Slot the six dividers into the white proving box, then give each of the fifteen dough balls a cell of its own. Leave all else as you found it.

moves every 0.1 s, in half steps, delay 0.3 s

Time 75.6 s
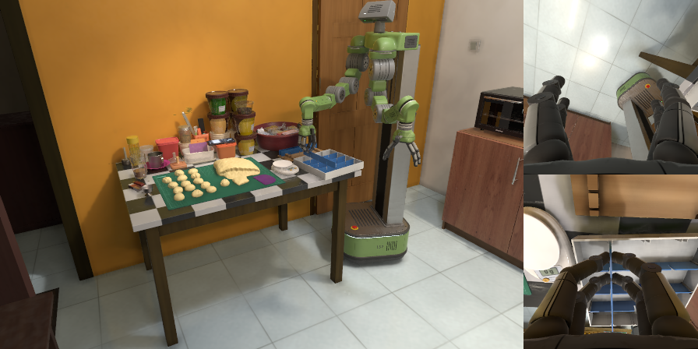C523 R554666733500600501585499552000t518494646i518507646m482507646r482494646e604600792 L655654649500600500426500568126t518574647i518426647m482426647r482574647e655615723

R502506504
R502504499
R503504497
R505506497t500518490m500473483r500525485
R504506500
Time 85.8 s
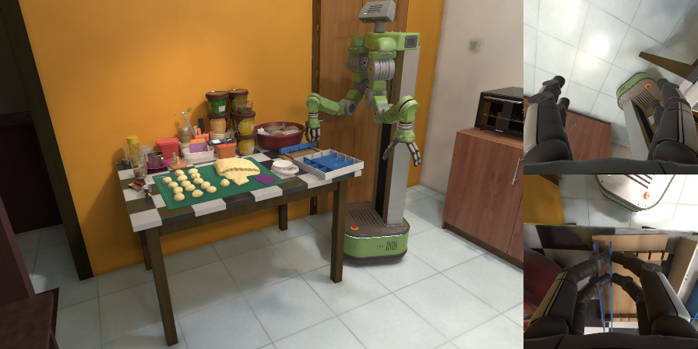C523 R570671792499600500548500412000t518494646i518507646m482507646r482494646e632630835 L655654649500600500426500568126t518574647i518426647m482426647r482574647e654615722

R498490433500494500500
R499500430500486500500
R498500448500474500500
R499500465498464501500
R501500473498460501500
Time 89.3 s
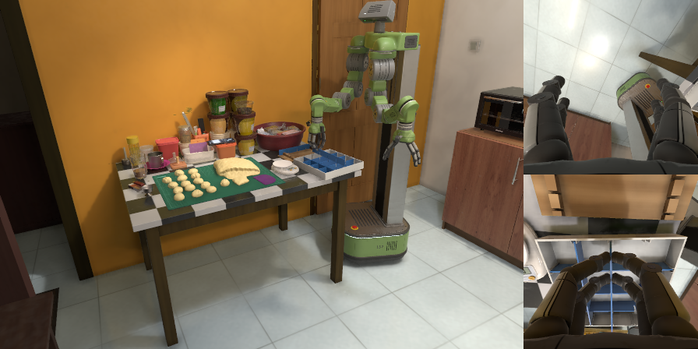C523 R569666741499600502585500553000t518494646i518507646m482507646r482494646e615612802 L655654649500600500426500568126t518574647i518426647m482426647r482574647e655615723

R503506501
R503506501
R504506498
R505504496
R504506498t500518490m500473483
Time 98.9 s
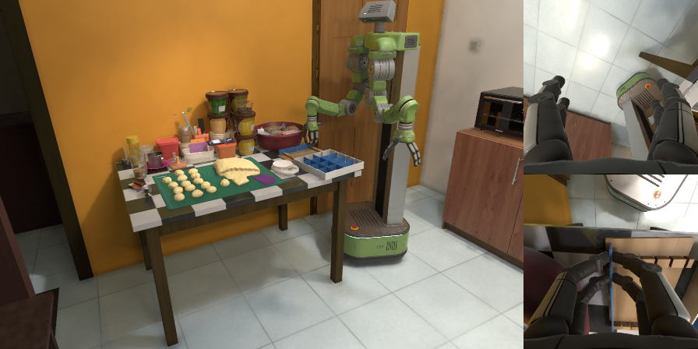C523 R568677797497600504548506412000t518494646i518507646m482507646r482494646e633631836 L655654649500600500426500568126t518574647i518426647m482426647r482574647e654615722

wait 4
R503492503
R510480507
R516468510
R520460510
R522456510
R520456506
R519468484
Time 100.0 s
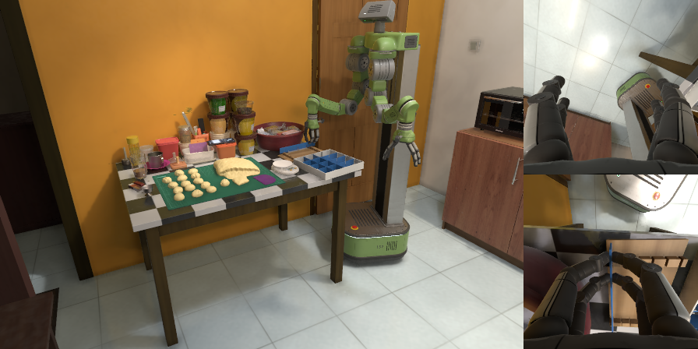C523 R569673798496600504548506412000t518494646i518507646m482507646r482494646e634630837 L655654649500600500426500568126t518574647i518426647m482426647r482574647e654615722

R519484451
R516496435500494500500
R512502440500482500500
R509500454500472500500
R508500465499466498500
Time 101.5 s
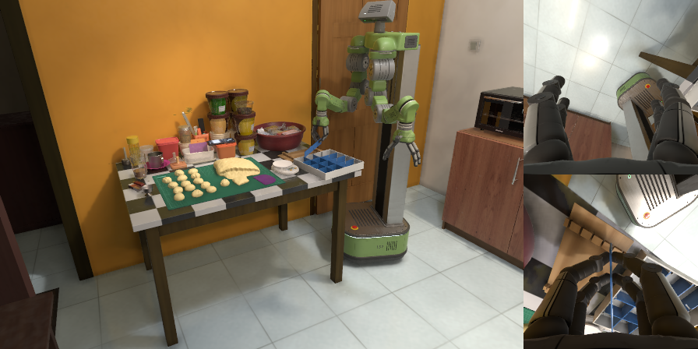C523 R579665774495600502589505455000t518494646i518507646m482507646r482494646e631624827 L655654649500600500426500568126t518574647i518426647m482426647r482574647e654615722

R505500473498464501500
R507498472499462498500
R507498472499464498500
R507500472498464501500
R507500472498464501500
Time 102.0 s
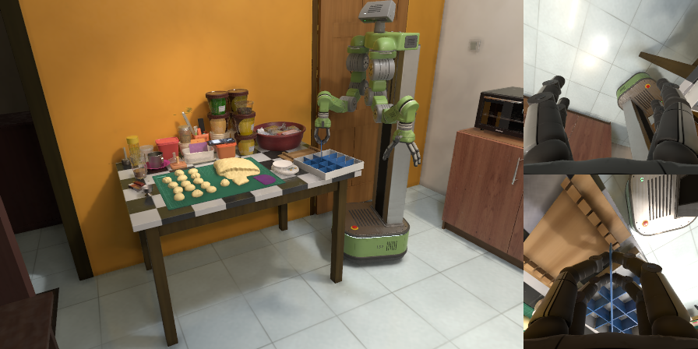C523 R580665766496600500599504488000t518494646i518507646m482507646r482494646e630622824 L655654649500600500426500568126t518574647i518426647m482426647r482574647e654615723

R507500472498462501500
R506498471499464498500
R506500471499464498500
R507498472498464501500
R506498475498466501500
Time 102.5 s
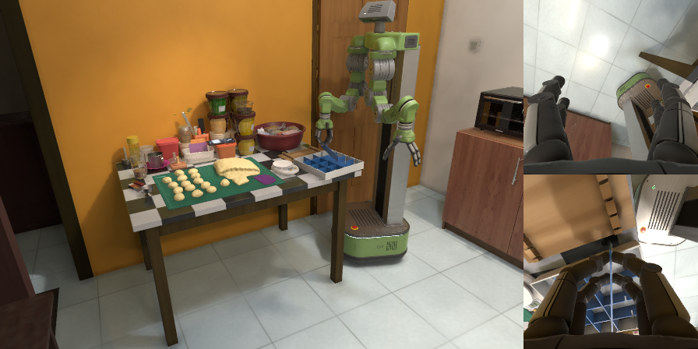C523 R582665758497600499597504522000t518494646i518507646m482507646r482494646e628621819 L655654649500600500426500568126t518574647i518426647m482426647r482574647e654615723

R507498481499474498500
hold
R503500501498498501500
Re502476504
R501498502
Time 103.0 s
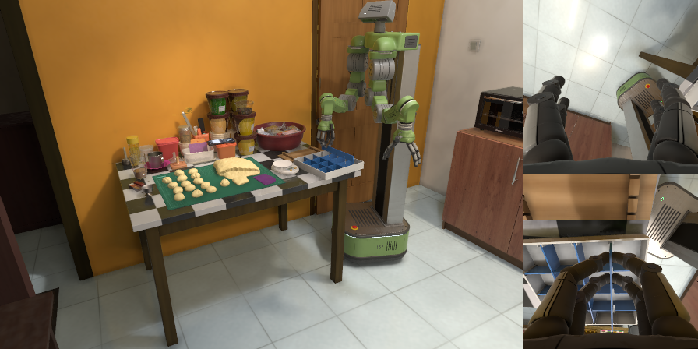C523 R583666750498600498586502551000t518494646i518507646m482507646r482494646e627618814 L655654649500600500426500568126t518574647i518426647m482426647r482574647e654615723

hold
hold
Re499480498
R499500503503500501500
R497500503505500502500
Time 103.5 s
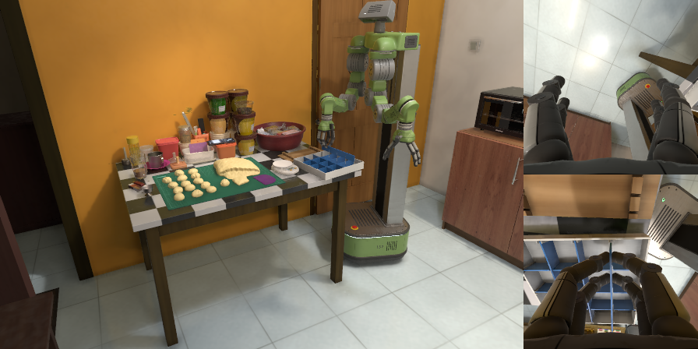C523 R583666750498600497585503552000t518494646i518507646m482507646r482494646e627618815 L655654649500600500426500568126t518574647i518426647m482426647r482574647e654615723

R499500503503500503500
R501502502503500503500
R503506501
R503508501
R501508502
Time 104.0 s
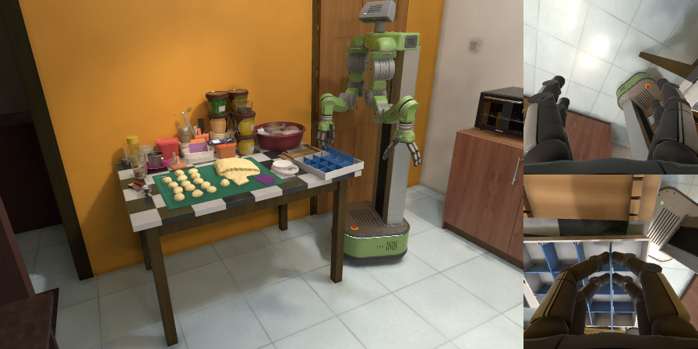C523 R583666750497600500585503552000t518494646i518507646m482507646r482494646e627616814 L655654649500600500426500568126t518574647i518426647m482426647r482574647e654615723

R502506499
R504504498
R505504497
R504506498
R503508501
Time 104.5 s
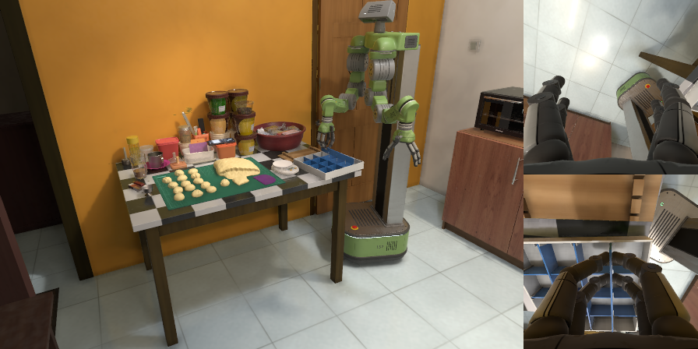C523 R583668750496600501585502552000t518494646i518507646m482507646r482494646e627617813 L655654649500600500426500568126t518574647i518426647m482426647r482574647e654615723

R503508501497500499500e502498504 Le499502498
R501508502
R501510502497500499500
R502512504497500497500
R501512502
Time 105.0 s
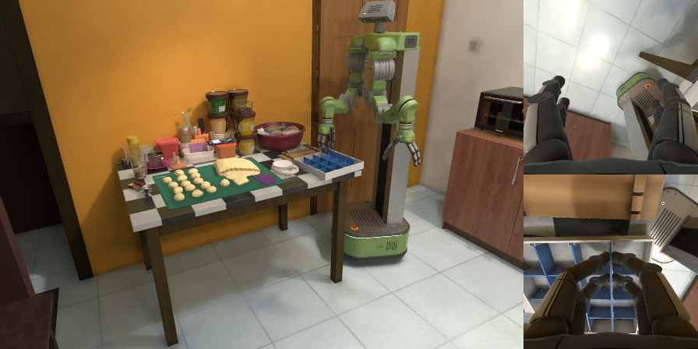C523 R583670750497600501585503552000t518494646i518507646m482507646r482494646e627617814 L655654649500600500426500568126t518574647i518426647m482426647r482574647e654615723

R501510502497500499500
R501508502
R501510502
R503512501
R503512501
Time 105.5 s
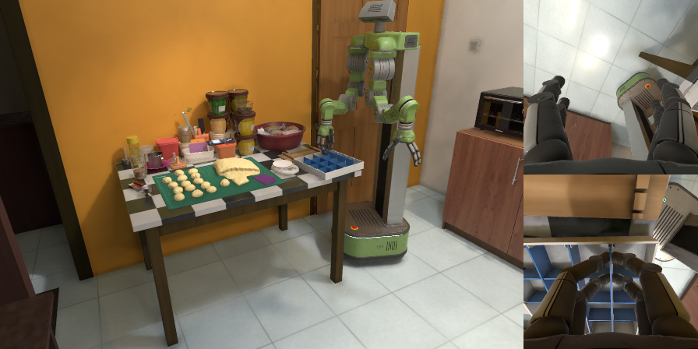C523 R583673750499600498585502552000t518494646i518507646m482507646r482494646e627618815 L655654649500600500426500568126t518574647i518426647m482426647r482574647e655615722

R501510502
R501508502
R503510501
R502510499
R501508502
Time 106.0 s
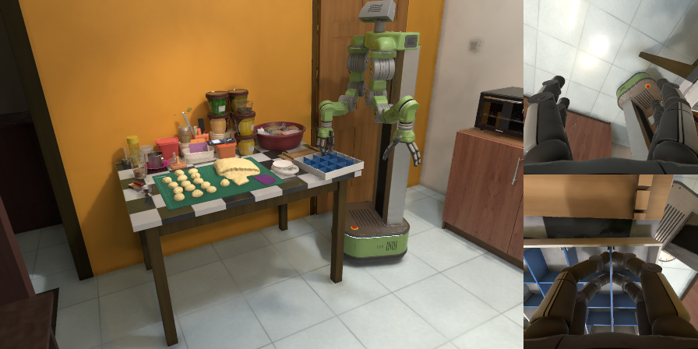C523 R583676750499600498585502552000t518494646i518507646m482507646r482494646e627620815 L655654649500600500426500568126t518574647i518426647m482426647r482574647e655615722

R501504502
hold
hold
Rt500514492i500479488m500479488r500520489
R501498502t500505498i500492497m500492497r500507497
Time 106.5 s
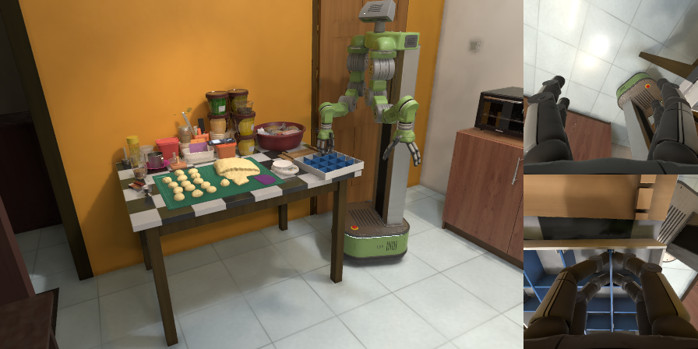C523 R583678750499600498585502552000t518494646i518507646m482507646r482494646e627620815 L655654649500600500426500568126t518574647i518426647m482426647r482574647e654615722

Rt500499500i500501500m500501500r500499500
R501496502t500499500i500501500m500501500r500499500
R501496502t500498500i500502500m500502500r500499500
R501494502t500498500i500502500r500498500
R501490502t500494500i500505500m500505500r500494500
R501484502t500489500i500511500m500511500r500489500
R503476501502500499500t500485500i500515500m500516500r500484500
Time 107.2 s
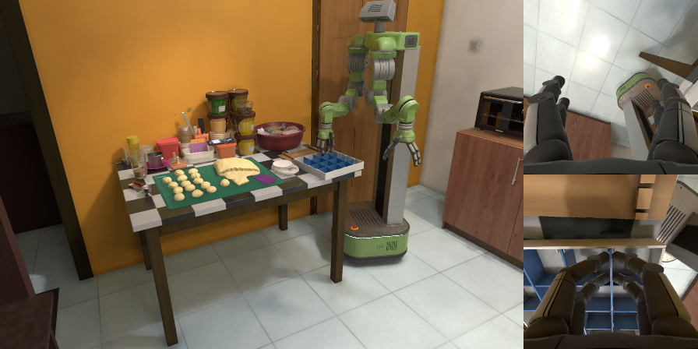C523 R583678750499600498585502552002t518491646i518510647m482509647r482491647e627620815 L655654649500600500426500568126t518574647i518426647m482426647r482574647e654615722

R503468501t500482500i500518500m500518500r500482500
R501462506501504497500t500482500i500519500m500519500r500481500
R501460513499510498500t500482500i500520500m500519500r500480500
R503468521500522500500t500482500i500520500m500519500r500480500
R504482527500532500500t500485500i500516500m500516500r500484500
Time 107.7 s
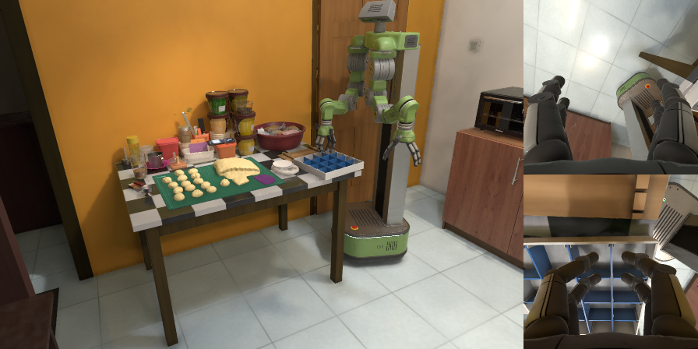C523 R583672750499600498585502552038t518473647i518526647m482526647r482474647e627618815 L655654649500600500426500568126t518574647i518426647m482426647r482574647e654615723

R503490530500536500500
R502492532500538500500
R502492532502538499500
R504492531502536499500
R504492533500536500500
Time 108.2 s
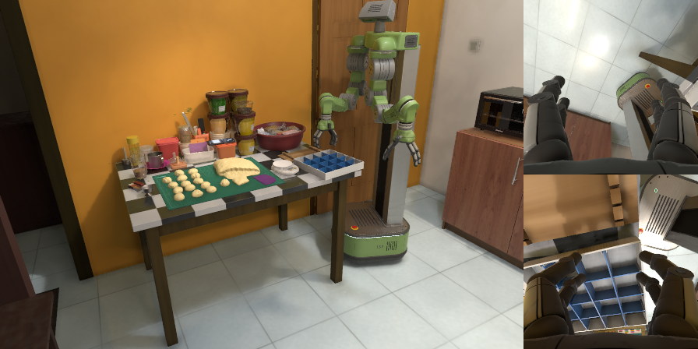C523 R583666756499600498596502529083t518450647i518550647m482549647r482451647e628618818 L655654649500600500426500568126t518574647i518426647m482426647r482574647e654615723

R503492534500536500500
R502490532500538500500
R504492531500538500500
R504494533502536499500
R503492534501536497500
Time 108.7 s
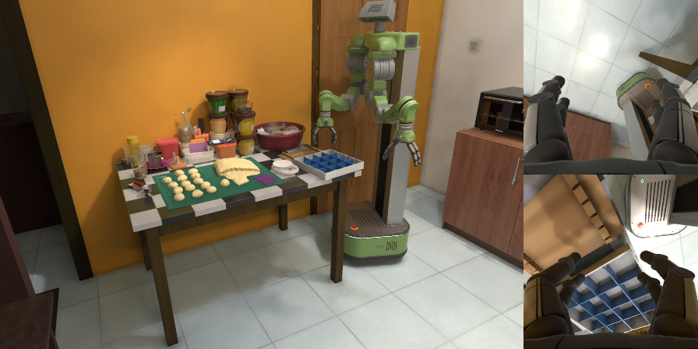C523 R584664764499600498600501495085t518450647i518550647m482550647r482450647e631619824 L655654649500600500426500568126t518574647i518426647m482426647r482574647e655615722

R502492532500536500500
R504492531500536500500
R504492531500538500500
R504492531500538500500
R503492534502536499500
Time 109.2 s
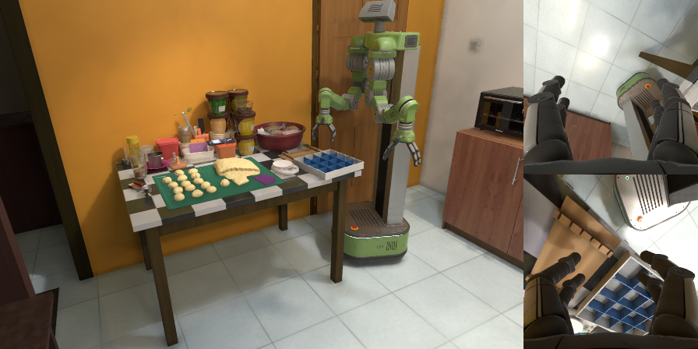C523 R584662773498600499592501461085t518450647i518550647m482550647r482450647e633621829 L655654649500600500426500568126t518574647i518426647m482426647r482574647e654615722

R503492534502536499500
R502492532500536500500
R503492534500538500500
R504492533499538498500
R504492531500536500500
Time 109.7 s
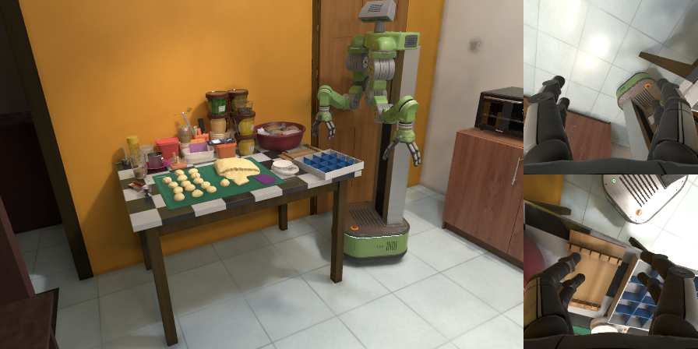C523 R585660781498600500573501432085t518450647i518550647m482550647r482450647e636621834 L655654649500600500426500568126t518574647i518426647m482426647r482574647e654615722

R502494532502536499500
R502494528502532499500
R502494519500520500500
hold
hold
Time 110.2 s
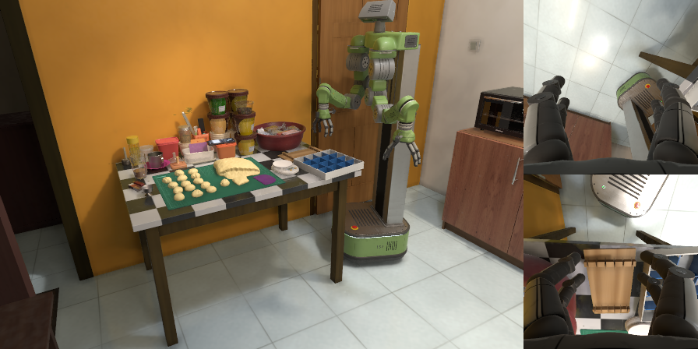C523 R585658790499600500545501411085t518450647i518550647m482550647r482450647e639622838 L655654649500600500426500568126t518574647i518426647m482426647r482574647e655615722

hold
B499501499
R501500502 B496504497
B490509493
B485514489
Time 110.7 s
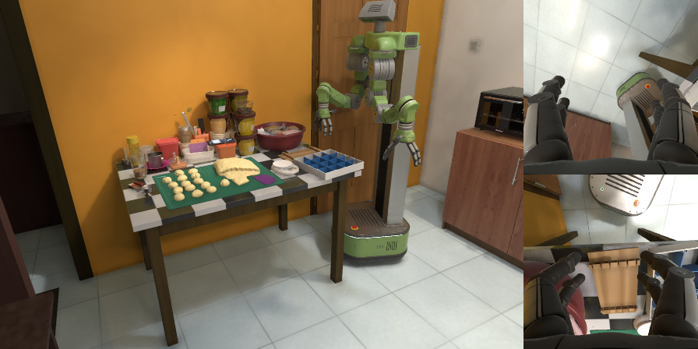C523 R585657791499600500540501408085t518450647i518550647m482550647r482450647e640622839 L655654649500600500426500568126t518574647i518426647m482426647r482574647e655615722

B480519485
B476523482
B471528478
B467531475
B463535472
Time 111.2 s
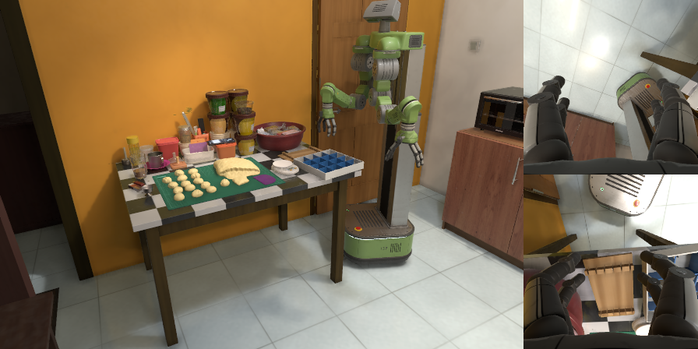C523 R593657788499600500537500407085t518450647i518550647m482550647r482450647e648622835 L657653644500600500429500570126t518574647i518426647m482426647r482574647e658616718

B461538470
B458542467
B455545465
B452547463
B451548462
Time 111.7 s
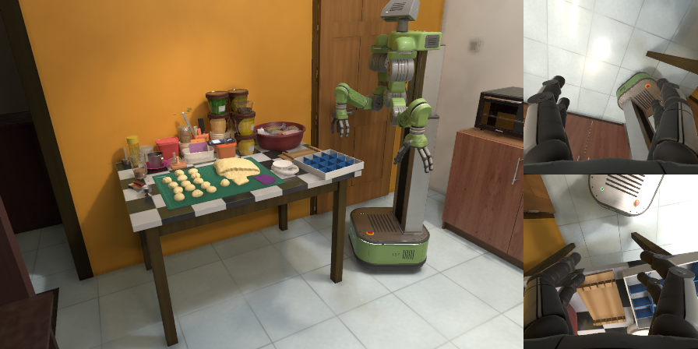C523 R612657779499600500527500404085t518450647i518550647m482550647r482450647e670622820 L661653629500600500436500577126t518574647i518426647m482426647r482574647e670616703

B450550461
B449551460
B448551460
B447552460
B448551460
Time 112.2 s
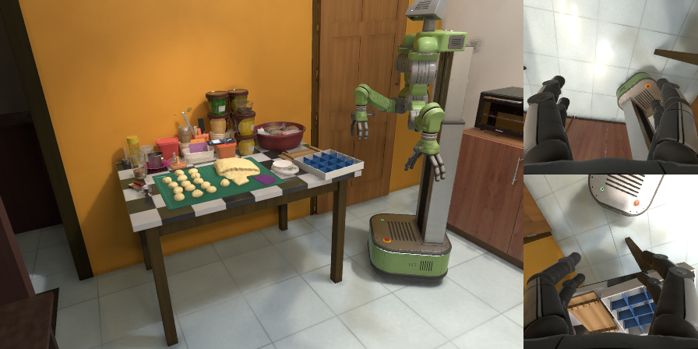C523 R637657762499600500513500401085t518450647i518550647m482550647r482450647e700622795 L664653606500600500448500585126t518574647i518426647m482426647r482574647e683616679

B449550460
B452548462
B453547464
B455544465
B458541468
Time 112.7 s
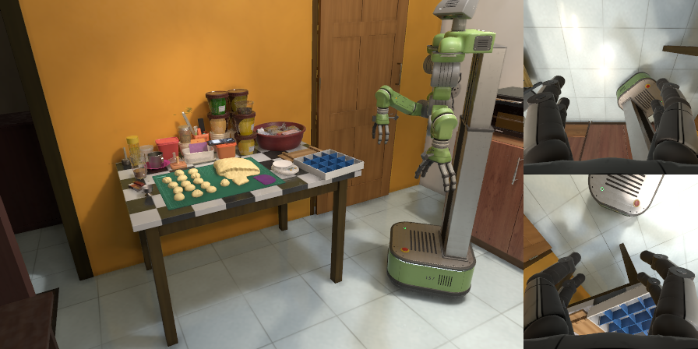C523 R661657740499600501498501400085t518450647i518550647m482550647r482450647e728622764 L665654582500600500461500592126t518574647i518426647m482426647r482574647e694615652

B461538470
B464534473
B468530475
B473526479
B477522483
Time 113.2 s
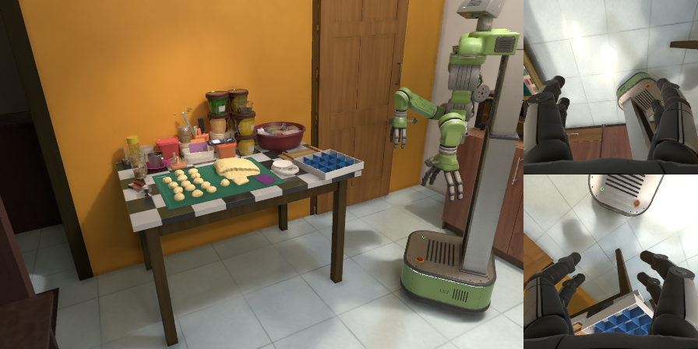C523 R677657720499600501486501401085t518450647i518550647m482550647r482450647e747622735 L662654563500600500473500596126t518574647i518426647m482426647r482574647e699615628

B481518486
B486513489
B492508493
B497504497
B500502499
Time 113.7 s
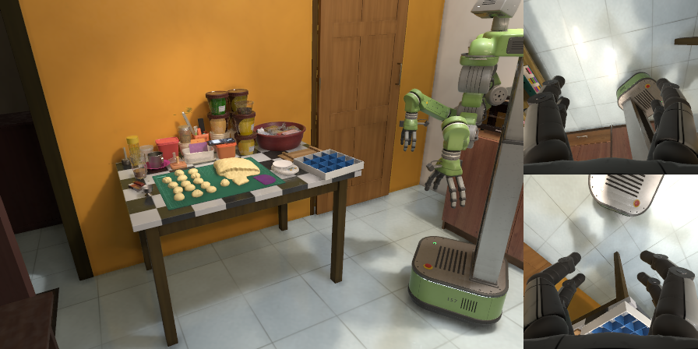C523 R686657708499600501479501402085t518450647i518550647m482550647r482450647e757622716 L659654553500600500480500598126t518574647i518426647m482426647r482574647e701615613

B503504499
B505508499
B507512498
B509516496
B511520495
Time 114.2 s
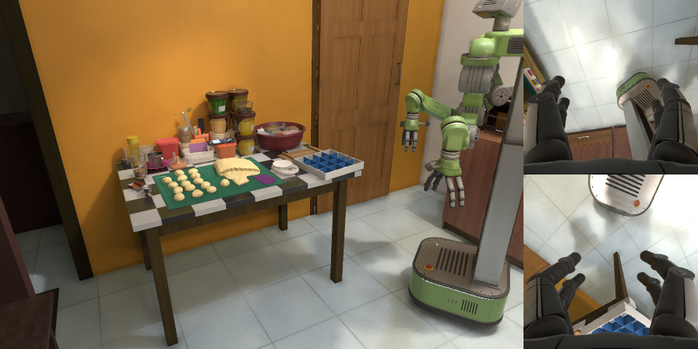C523 R685657707499600501478500402085t518450647i518550647m482550647r482450647e758622713 L657653552500600500481500598126t518574647i518426647m482426647r482574647e701615611

B514523495
B516526494
B518529493
B519532492
B521535492
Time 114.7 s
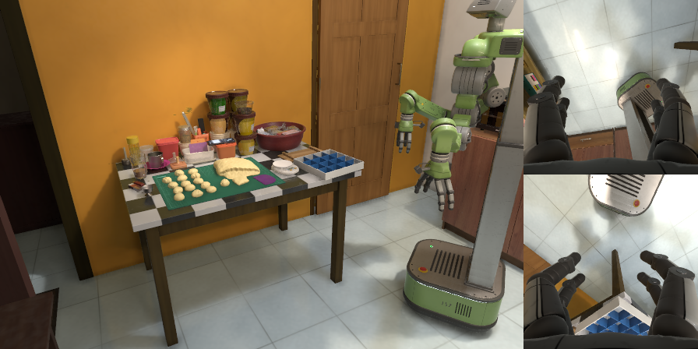C523 R676657702499600501476501403085t518450647i518550647m482550647r482450647e749622708 L645654548500600500482500598126t518574647i518426647m482426647r482574647e690616607

B523538491
B525541491
B527544490
B528547489
B530549488
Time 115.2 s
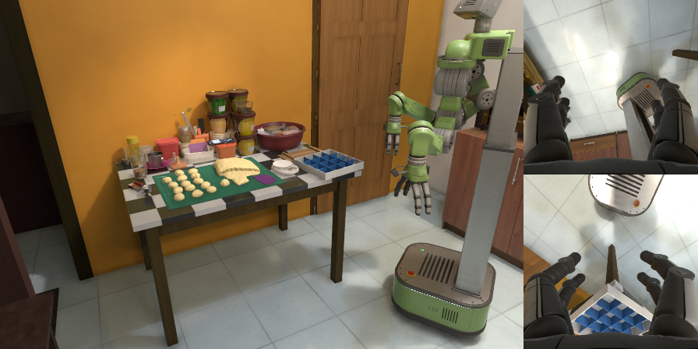C523 R657657696499600501473500404085t518450647i518550647m482550647r482450647e732622699 L622653542500600500485500599126t518574647i518426647m482426647r482574647e670616600

B531551488
B533553488
B534555487
B535557486
B536559486
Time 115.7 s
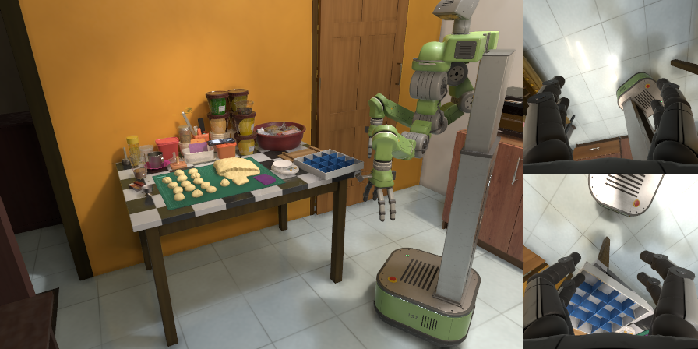C523 R631657687499600501469501405085t518450647i518550647m482550647r482450647e706622688 L589654535500600500490500599126t518574647i518426647m482426647r482574647e640616591

B537560486
B538561486
B539563485
B539564485
B539564485
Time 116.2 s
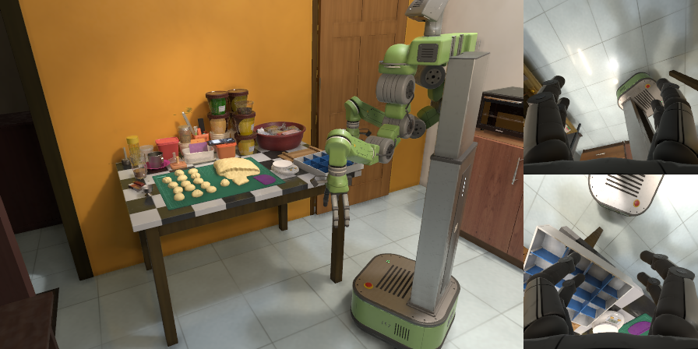C523 R599657678499600501464501407085t518450647i518550647m482550647r482450647e675622675 L549654528500600500495500600126t518574647i518426647m482426647r482574647e604615581

B539564485
B540565485
B540566485
B540566485
B540565484
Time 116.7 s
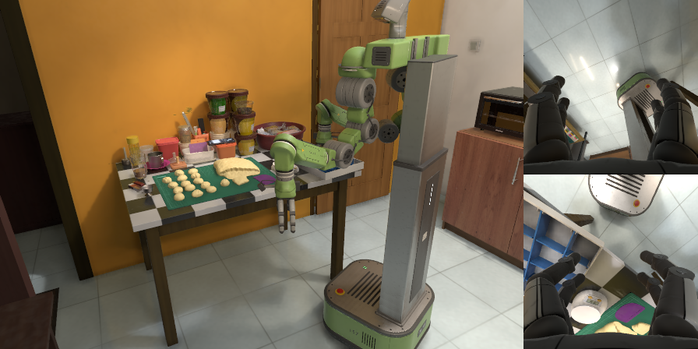C523 R563657670499600501459501409085t518450647i518550647m482550647r482450647e639622662 L505654523500600500500500600126t518574647i518426647m482426647r482574647e563615573

B540564485
B540564485
B538562485
B538561485
B537560486
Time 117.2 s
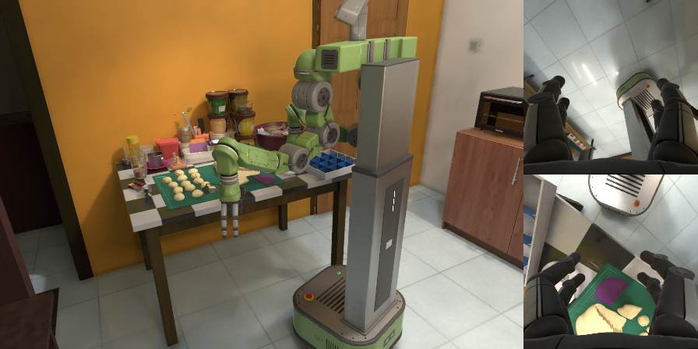C523 R526657663499600501454501411085t518450647i518550647m482550647r482450647e602622652 L460654520500600500506500600126t518574647i518426647m482426647r482574647e521615567

B536560486
B535558487
B534556487
B533553488
B532552488
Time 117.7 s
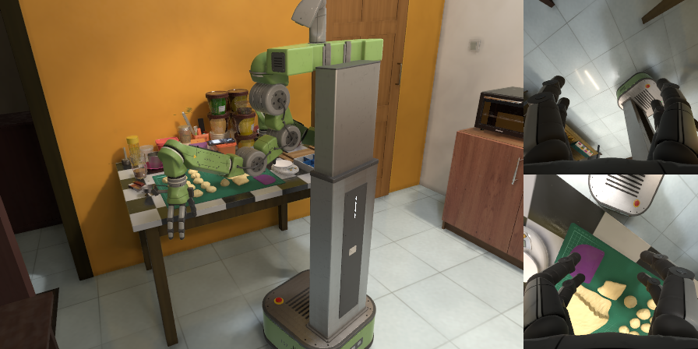C523 R492657660499600501449501414085t518450647i518550647m482550647r482450647e567622644 L418654520500600500512500599126t518574647i518426647m482426647r482574647e481615564

B530549488
B529547488
B527545490
B525542491
B523539491
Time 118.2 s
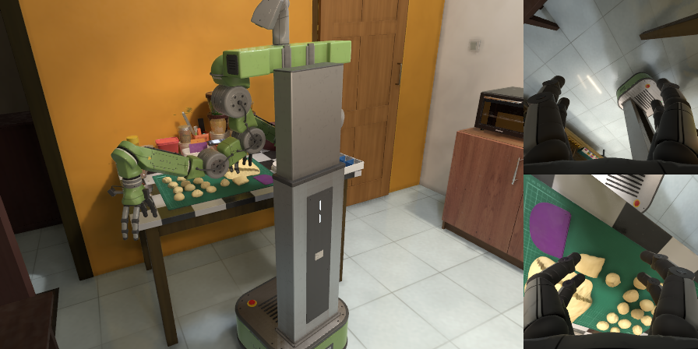C523 R463657658499600501445501416085t518450647i518550647m482550647r482450647e535622639 L382654522500600500516500599126t518574647i518426647m482426647r482574647e446615563

B522535491
B520533492
B518530493
B516526494
B514523495
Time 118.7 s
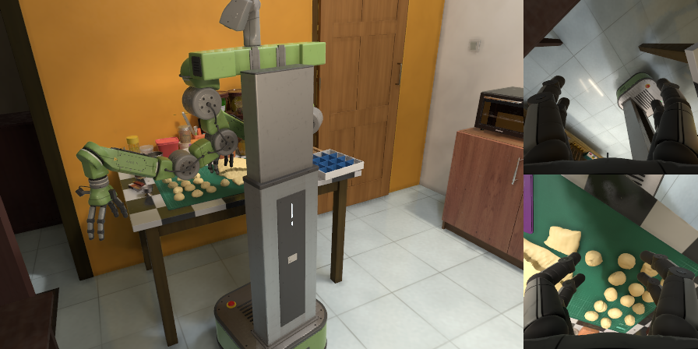C523 R440657657499600501442501418085t518450647i518550647m482550647r482450647e511622636 L355654524500600500520500598126t518574647i518426647m482426647r482574647e420615563

B512520495
B510516496
B508513497
B505509498
B503505499
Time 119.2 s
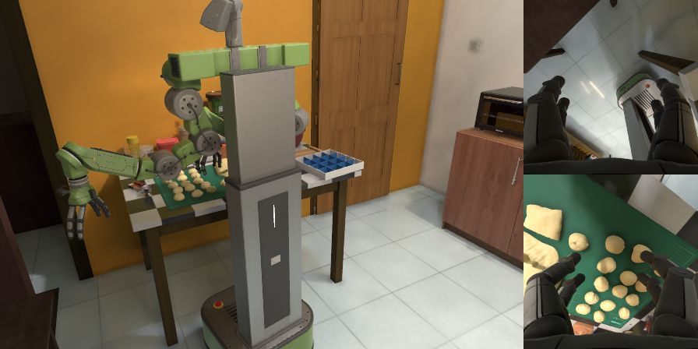C523 R426657658500600501441501419085t518450647i518550647m482550647r482450647e496622634 L339654526500600500522500598126t518574647i518426647m482426647r482574647e403615563

hold
hold
hold
hold
hold
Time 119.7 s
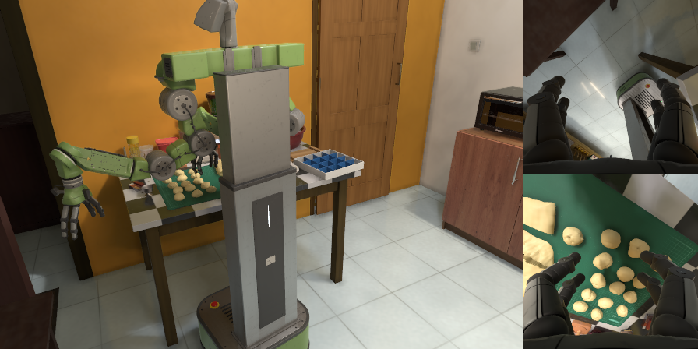C523 R423657658499600501440501420085t518450647i518550647m482550647r482450647e492622634 L335654527500600500522500598126t518574647i518426647m482426647r482574647e398615564

R516512510500482500500
R532522522500462500500e530494493 Le500502500
R539528528500454500500
R539528528500452500500
R539530528500452500500
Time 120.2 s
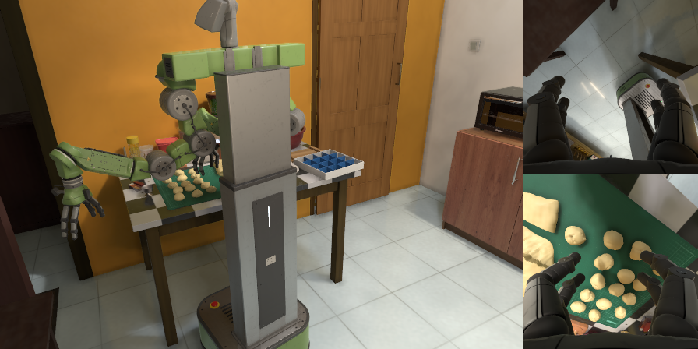C523 R425659659500600501448501415085t518450647i518550647m482550647r482450647e493622634 L334654527500600500522500598126t518574647i518426647m482426647r482574647e398615563

R539530528500454500500
R539530526499454498500
R539528526502454499500
R538526524502456499500
R532522522500460500500
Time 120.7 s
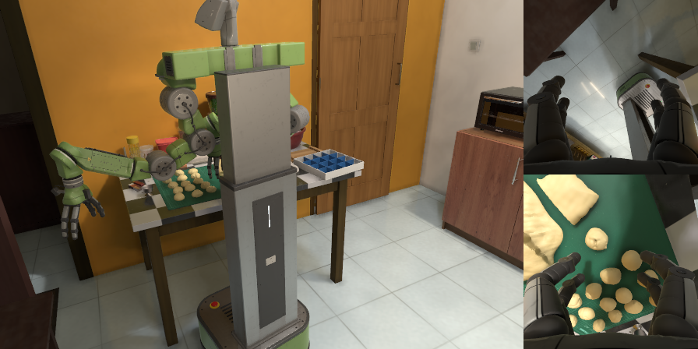C523 R435667667499600500490500401085t518450647i518550647m482550647r482450647e501622631 L335654527500600500522500598126t518574647i518426647m482426647r482574647e398616563

R522514514500476500500
hold
hold
R500500500
R500502500500498500500t500505500i500498500m500498500r500502500
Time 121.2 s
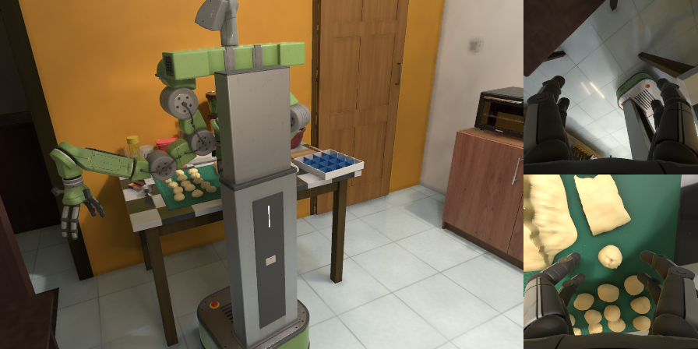C523 R443673672500600500522500402085t518450647i518550647m482550647r482450647e505623628 L335654527500600500522500598126t518574647i518426647m482426647r482574647e398616563

R500516500500490500500t500511500i500492500m500492500r500508500
R500530500500482500500t500513500i500488500m500489500r500512500
R500538500500480500500t500509500i500488500m500489500r500512500
R500540500500482500500t500505500i500488500m500488500r500512500
R502532499t500508500i500488500m500488500r500512500
